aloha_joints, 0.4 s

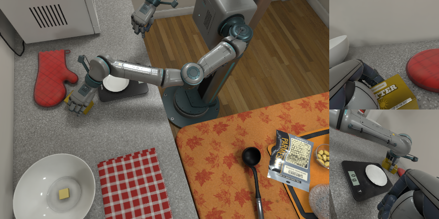R joints 144 33 63 122 78 52 -133, 454 49 131, 12 8 -99, 83 55 14, 0, tips 21 45 80, 18 50 119, 6 37 88, -9 31 78, -20 32 71. L joints 82 28 110 54 -118 -78 98, 798 238 25, 30 -17 -94, -73 -67 -11, 57, tips 16 -9 123, 21 -82 123, 4 -80 122, -13 -80 119, -28 -95 102. Torso joints 732. Camera 635 724 849, -20 -38 -90, -95 31 8
[1.431, 0.483, 1.915, 0.934, -2.057, -1.354, 1.715, 0.62, 0.016, -0.009, 0.123, 0.021, -0.082, 0.123, 0.004, -0.080, 0.122, -0.013, -0.080, 0.119, -0.028, -0.095, 0.102, 2.508, 0.584, 1.096, 2.134, 1.364, 0.901, -2.330, 0.00, 0.021, 0.045, 0.080, 0.018, 0.050, 0.119, 0.006, 0.037, 0.088, -0.009, 0.031, 0.078, -0.020, 0.032, 0.071, 0.732]

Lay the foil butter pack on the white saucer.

[1.460, 0.507, 1.974, 0.997, -2.014, -1.449, 1.698, 0.46, 0.017, -0.035, 0.118, 0.020, -0.065, 0.122, 0.004, -0.074, 0.121, -0.012, -0.076, 0.119, -0.028, -0.099, 0.100, 2.510, 0.585, 1.097, 2.138, 1.363, 0.902, -2.327, 0.00, 0.021, 0.045, 0.080, 0.018, 0.049, 0.119, 0.007, 0.036, 0.087, -0.009, 0.031, 0.079, -0.020, 0.033, 0.071, 0.732]
